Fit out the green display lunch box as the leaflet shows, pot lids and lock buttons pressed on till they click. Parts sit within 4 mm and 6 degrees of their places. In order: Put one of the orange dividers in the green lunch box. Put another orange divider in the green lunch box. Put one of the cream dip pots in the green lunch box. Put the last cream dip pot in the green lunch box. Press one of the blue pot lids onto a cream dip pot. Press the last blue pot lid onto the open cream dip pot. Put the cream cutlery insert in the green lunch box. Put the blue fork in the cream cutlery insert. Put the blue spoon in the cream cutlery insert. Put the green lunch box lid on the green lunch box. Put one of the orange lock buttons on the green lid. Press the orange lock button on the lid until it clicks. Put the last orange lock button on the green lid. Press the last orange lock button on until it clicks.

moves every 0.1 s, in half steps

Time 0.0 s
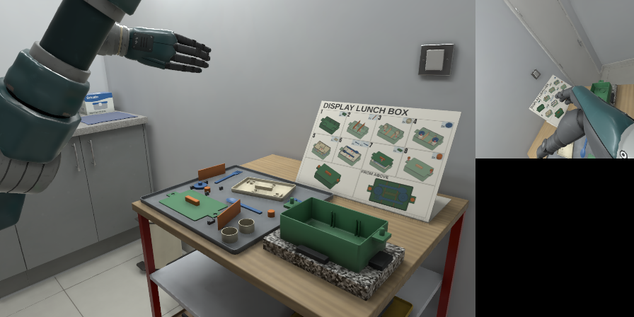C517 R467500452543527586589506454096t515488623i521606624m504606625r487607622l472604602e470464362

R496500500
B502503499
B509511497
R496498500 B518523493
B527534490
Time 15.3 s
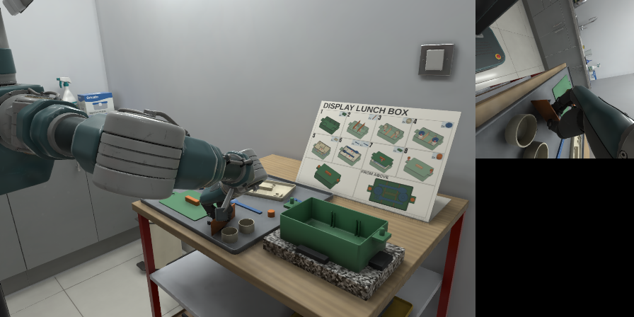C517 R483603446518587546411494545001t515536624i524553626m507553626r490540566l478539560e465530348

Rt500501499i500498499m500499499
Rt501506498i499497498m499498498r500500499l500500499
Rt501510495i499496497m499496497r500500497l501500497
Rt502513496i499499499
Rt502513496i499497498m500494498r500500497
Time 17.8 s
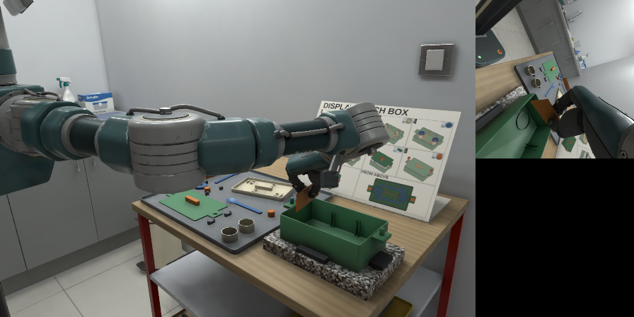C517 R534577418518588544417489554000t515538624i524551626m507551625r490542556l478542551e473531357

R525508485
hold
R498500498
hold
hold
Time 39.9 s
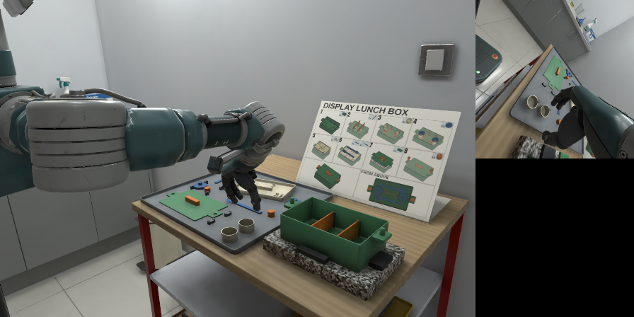C517 R497584425523596516439501579054t515512624i524581626m506581625r490540566l478539560e453523338

R453556518498512506500
R467540512500508504500
R482520507
hold
hold
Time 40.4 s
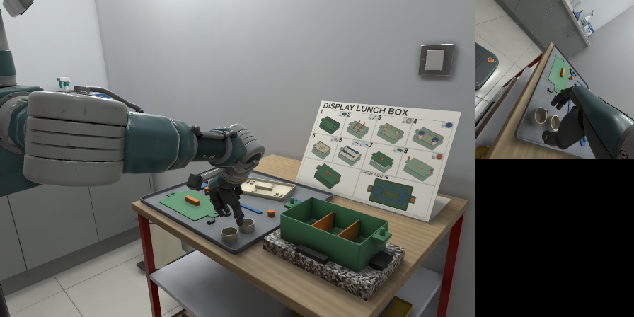C517 R489593428521597514444500583054t515512624i524581626m506581625r490540566l478539560e452522338

hold
hold
hold
R498500502
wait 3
R496508500498494500500
R494520502498486500500
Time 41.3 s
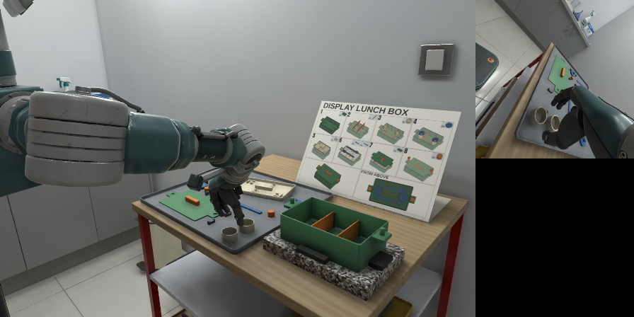C517 R489593428521597514443500582054t515512624i524581626m506581625r490540566l478539560e453522338

R492534504500480500500
R490542506500476500500
R492542504500480500500
R494534502
R496522500
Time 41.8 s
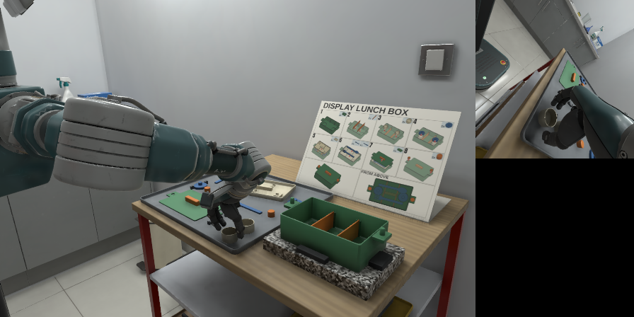C517 R488603429518597517431500572054t515512624i524581626m506581625r490540566l478539560e458525342

R496512500
hold
hold
R498500500500498500500
Rt500507500i500494500m500494500
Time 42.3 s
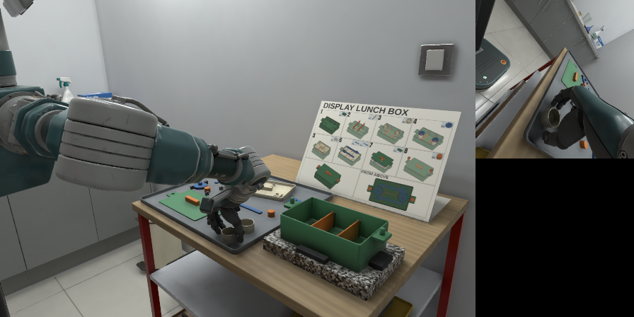C517 R488605429518597517431500572054t515512624i524581626m506581625r490540566l478539560e459525342

Rt500513500i500489500m500489500
Rt500513500i500488500m500488500
Rt500511500i500489500m500500499
Rt500500499i500497499m500498499
Rt501507498i499495498m500496498r500500499l501500499
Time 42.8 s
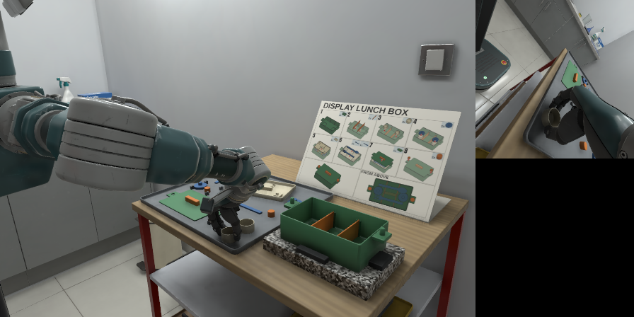C517 R488605429518597518430500572036t515522625i524571626m506575625r490540566l478539560e459525342

Rt502513496i499492497m500491498r500500497l501500497
Rt502516497m500490498
Rt502515497i499490498r500500497
Rr500500497l501500497
hold
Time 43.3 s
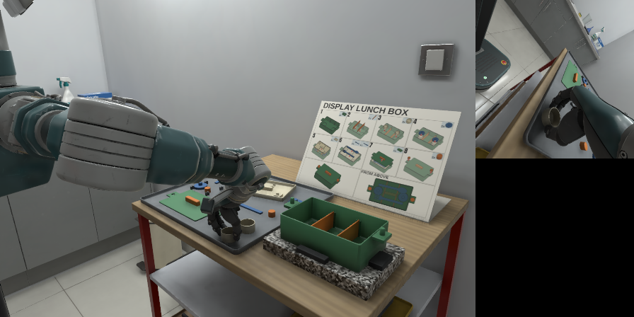C517 R488605429518597518430500572034t516523624i524571625m506573625r491540562l479539556e459525342

Rr500500497
Ri498490498r500500497l500500498
R498496500
R498488500
R500472500500502498500r499501498l500501499
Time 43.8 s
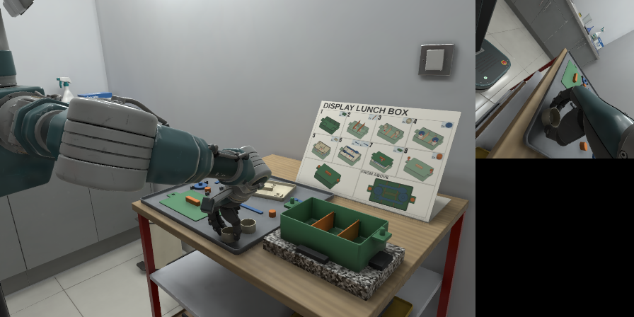C517 R488604428518597517430500572033t516523624i524571625m506571625r491540558l479539553e458525342

R502450500500504500500
R508428498500508500500
R516408493500512500500t501515497m500495499r500501499l500501499
R522406489500518500500
R527418487500522500500
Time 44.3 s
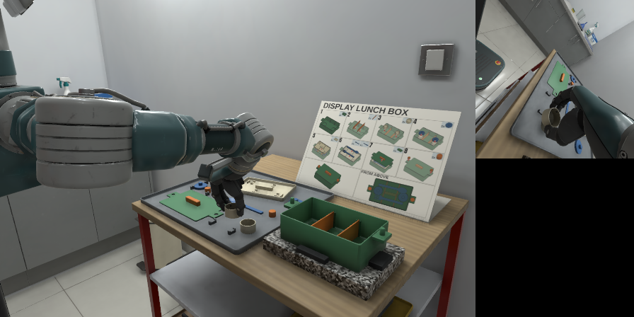C517 R492586427520597516437500578033t516523624i524571625m506571625r490541557l478541552e453523338

R537444484500526500500r500502499l500501499
R547470482502532500500
R551490480502536500500
R553498477500538500500
R553500477500538500500
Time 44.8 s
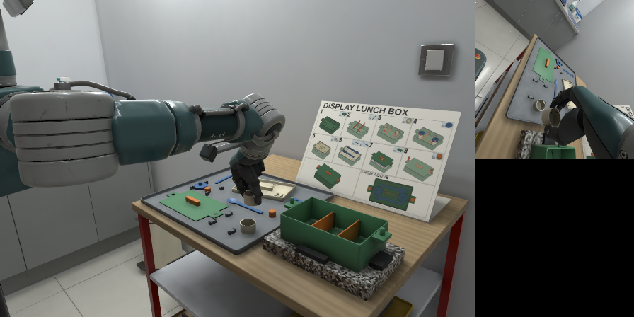C517 R504578422523597510461499592033t516523624i524571625m506571625r490543556l478542551e450521336

R555500477500538498500e498504498
R555500477500540498500e498504498
R553498479500540498500e502498502
R553498479500538498500e504494504
R553498479500538498500e506494506
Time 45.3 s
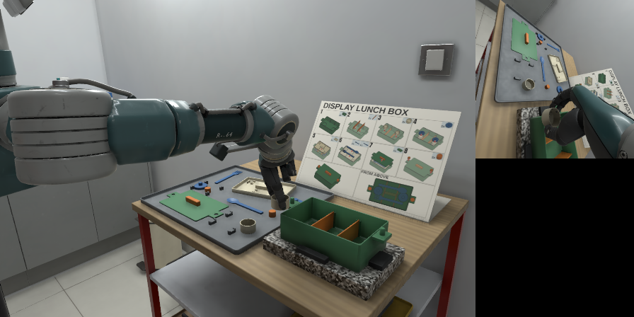C517 R518578416526597502494500600033t516523624i524571625m506571625r490543556l478542551e450520336

R555498477500538500500e508492508
R555500477500538500500
R555498479500538498500
R553498479500538498500
R553498477500538498500
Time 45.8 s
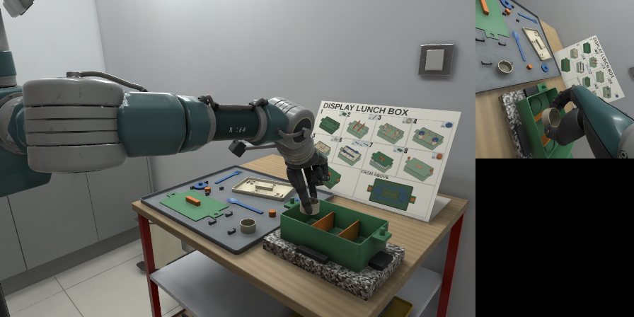C517 R533578410525597493528499596033t516523624i524571625m506571625r490543556l478542551e453518339

R555498477500538498500
R555498477500538498500
R555498479500538498500
R553500479500538498500
R553504479500538498500
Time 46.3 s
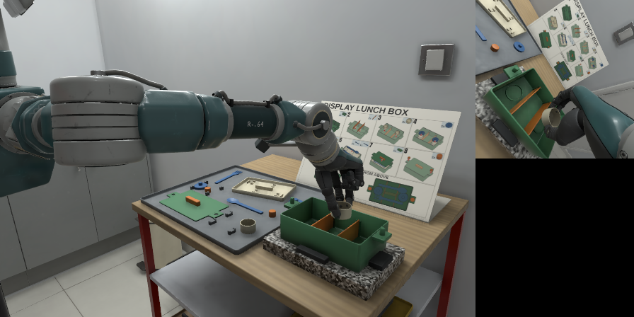C517 R547579403522597486558499581033t516523624i524571625m506571625r490543556l478542551e458519343

R545516480500532498500
R531536486500524498500
R516542493500514498500
R504534498
R498518498
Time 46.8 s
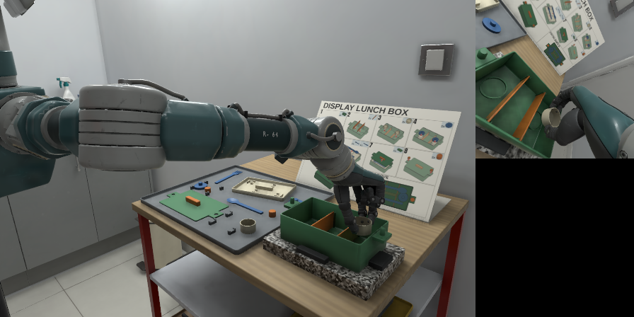C517 R555586400519596482572498569033t515523624i524571625m506571625r490543556l478542551e462521346

R496508500
hold
hold
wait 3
R496496500
hold
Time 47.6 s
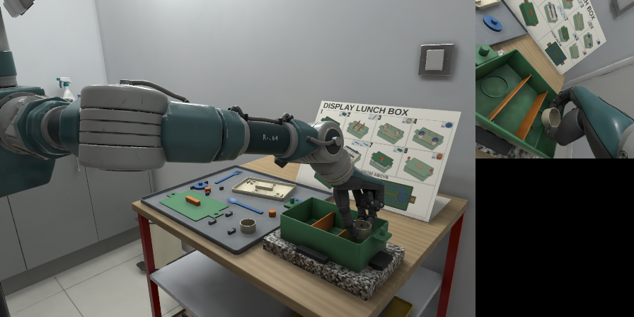C517 R555587400520596482572498569033t515523624i524571625m506571625r490543556l478542551e462521346

hold
hold
R496504500
R496512500500500502500
R496526500
R496534500502500502500
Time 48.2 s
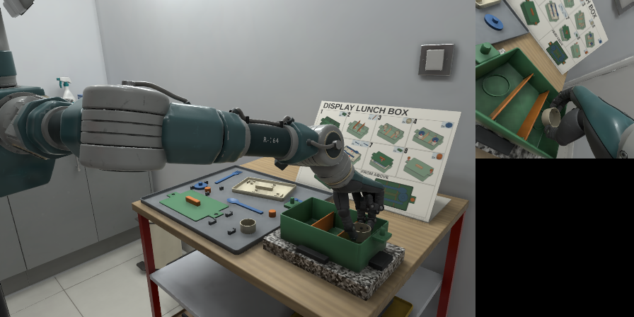C517 R555590400519597482572499569033t515523624i524571625m506571625r490543556l478542551e463522346

R496534500
R498526500
R496522500
R496516500
R496510500
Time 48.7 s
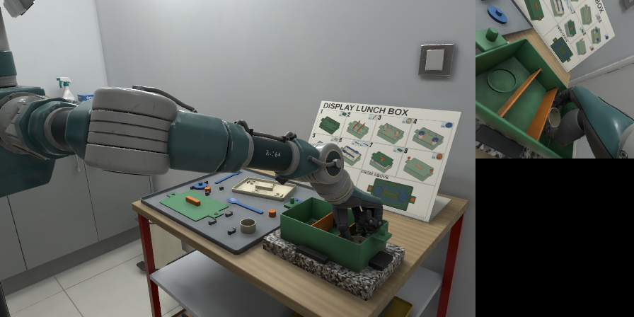C517 R555597400518597483572499569033t516523624i524571625m506571625r490543556l478542551e464523347

R498506500
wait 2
Rt501512497i499492498m500497499
Rt500504500i500497500m500499500
Rt500499500i500501500m500501500
Rt500499500i500502500m500501500
Rt500498500i500502500m500502500
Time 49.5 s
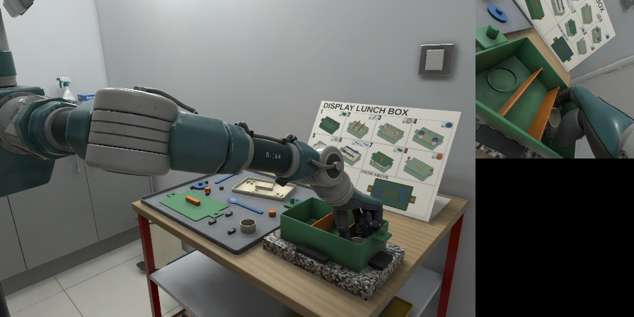C517 R555598400518597483572499569037t515521624i524573625m506573625r490543556l478542551e464523348

Rt500498500i500503500m500503500
Rt500494500i500506500m500506500r500499502l500499501
Rt500495500i500507500
Ri500504500m500503500r500498506l500499504
Ri500501500m500502500r500499504l501499503
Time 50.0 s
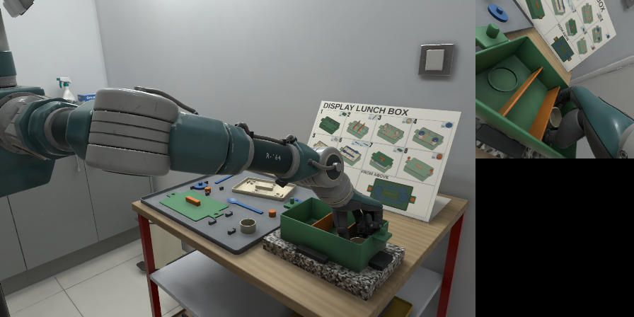C517 R555598400518597483572499569048t515516624i524579626m506578625r490541560l478540553e464523348

R496496502l501499506
R496488502i500499500r500500502
R498476502m500502500l500499504
R498450502r500500502l500500502
R496428502r500500502
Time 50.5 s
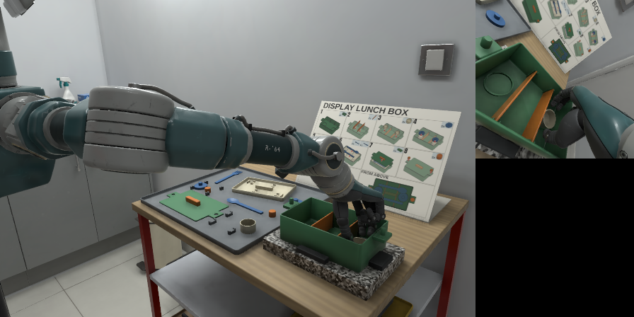C517 R555592400519597483572498569049t515515624i524579626m506579625r490541563l478539559e463522347

R488414505502500502500m500499500
R477416511504500504500t500497500i500503500m500502500r500500502
R455436526506500508500e481490485
R434462539509500512500r500500502l500500501e481492485
R416484550513500513500
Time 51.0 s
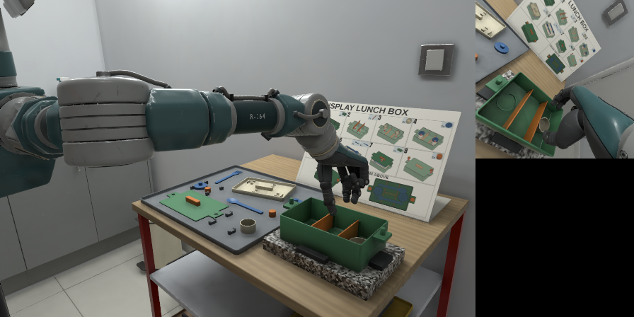C517 R545576406513598488572499569053t515513624i524581626m506581625r490541566l478539559e459519343

R408494554515500515500
R407498556515500515500
R407500556515500517500
R407502556515498517500
R409506556515498515500
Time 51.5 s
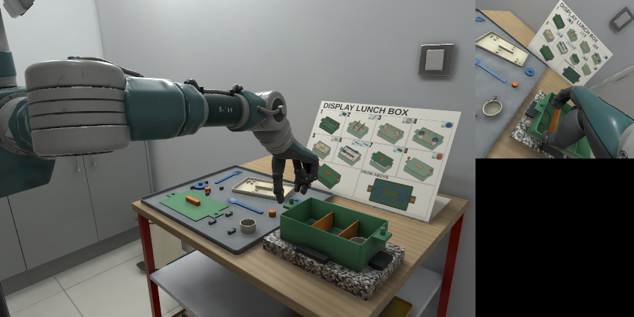C517 R521576421499600501572500570054t515513624i524581626m506581625r490541566l478539560e453515340

R416522552513500513500
R424544546513500513500
R434566539511500514500
R442574535509500512500
R455564528506500508500
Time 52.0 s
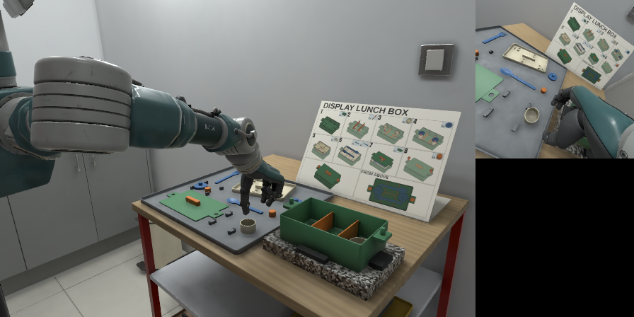C517 R504590432489599510572501569054t515513624i524581626m506581625r490541566l478539560e454514341

R469544519504500504500
R482520509
R492506504
R498500500502500500500
R498500500
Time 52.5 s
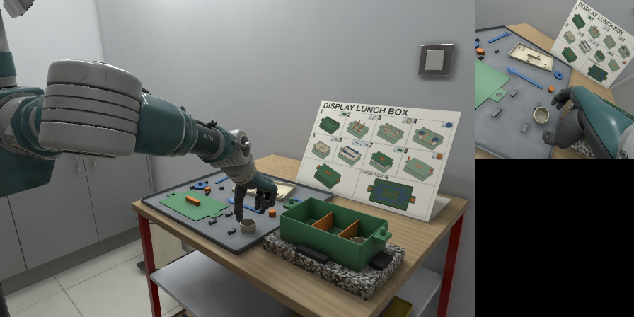C517 R501594434487598512572501569054t515513624i524581626m506581625r490541566l478539560e456516342

hold
R496500502
R494506508
R493514514
R489528523
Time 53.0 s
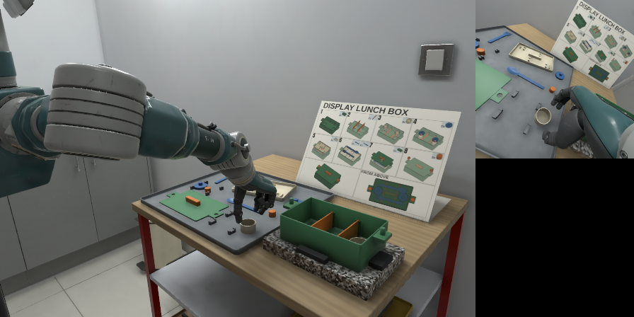C517 R500596435488598512572500569054t515513624i524581626m506581625r490541566l478539560e457517342

R489536527498498498500
R489538523
R493530512
R496522504
R498512500
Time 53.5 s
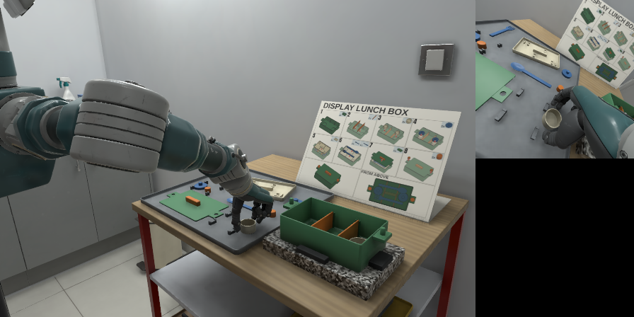C517 R499604439488599511571501570054t515513624i524581626m506581625r490541566l478539560e462521346

R498506498
hold
hold
Rt500503500i500497500m500497500
Rt500509500i500492500m500492500
Rt500512500i500488500m500488500
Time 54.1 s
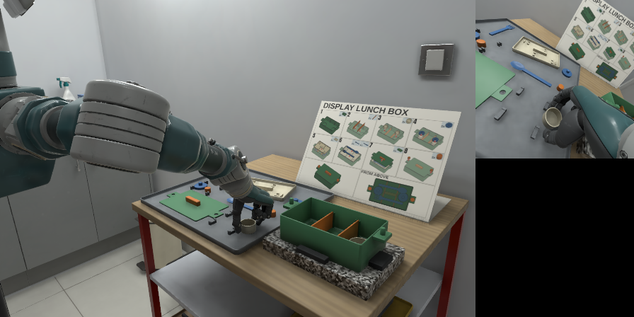C517 R499605439488599511571501570044t515517624i524576626m506576625r490541566l478539560e462521346

Rt500511500i500487500m500488500
Ri500495500m500493500
Rt500505499i499499499m500499499r500500499l501500499
Rt501513497i499497499m500497498r500500497l501500497
Rt501517496i499494498m500494497
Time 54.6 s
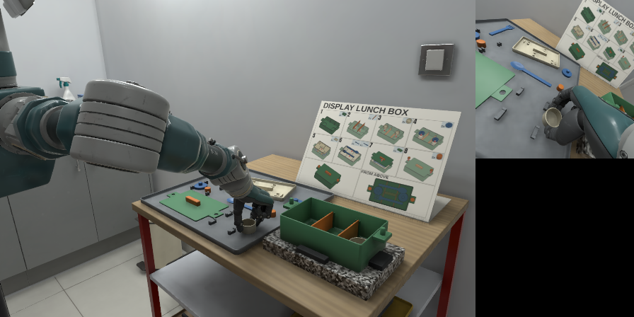C517 R499605439488599511571501570034t515523624i524571626m507572625r490541564l479540558e462521346

Rt501515496r500500497
Rt501516496i499489498m499489497r499500497l500500498
Ri499490498l500500498
Rr500500497l501500498
Rt501517496m500491497r500501497l501501498
